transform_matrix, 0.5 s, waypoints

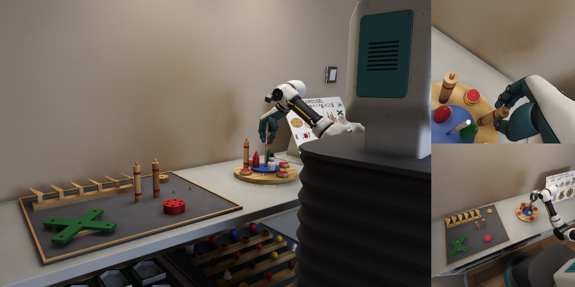R 548 -311 946, 0 4 -100, 98 -19 0, 13, tips 14 33 124, 24 61 125, 6 61 125, -10 41 57, -21 41 52. Base. Camera -259 782 1205, 70 -69 -20, -70 -71 0
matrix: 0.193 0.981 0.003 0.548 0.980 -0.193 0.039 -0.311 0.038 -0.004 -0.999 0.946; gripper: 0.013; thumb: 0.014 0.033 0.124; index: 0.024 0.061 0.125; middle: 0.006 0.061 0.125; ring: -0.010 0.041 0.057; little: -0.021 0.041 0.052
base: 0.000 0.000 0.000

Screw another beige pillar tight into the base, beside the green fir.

matrix: 0.967 0.253 -0.006 0.550 0.254 -0.967 0.028 -0.310 0.002 -0.029 -1.000 0.946; gripper: 0.000; thumb: 0.016 0.041 0.122; index: 0.023 0.058 0.124; middle: 0.006 0.057 0.124; ring: -0.010 0.042 0.056; little: -0.021 0.041 0.051
